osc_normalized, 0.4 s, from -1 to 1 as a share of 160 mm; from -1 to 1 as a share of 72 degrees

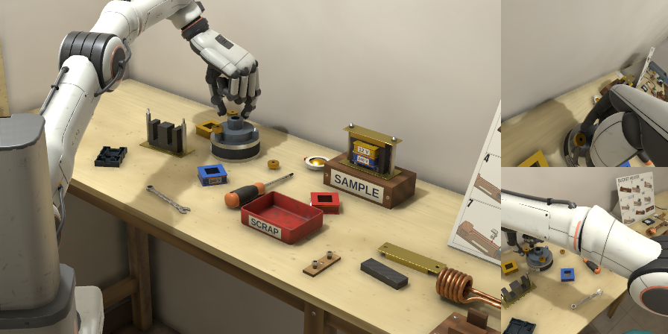R 712 -378 89, 2 0 -100, -40 -92 -1, 19, tips 21 39 177, 22 94 178, 9 64 100, -14 57 89, -30 56 82. Base. Camera -1066 -263 799, 90 -8 -43, -8 -100 1

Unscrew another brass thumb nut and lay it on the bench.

[0.001, 0.003, -0.005, -0.003, 0.001, -0.047, 0.73, 0.000, 0.000, 0.000, 0.000, 0.000, 0.000, 0.000, -0.001, 0.023, 0.002, 0.000, 0.026, -0.001, 0.002, 0.003, 0.000, 0.000, 0.000]
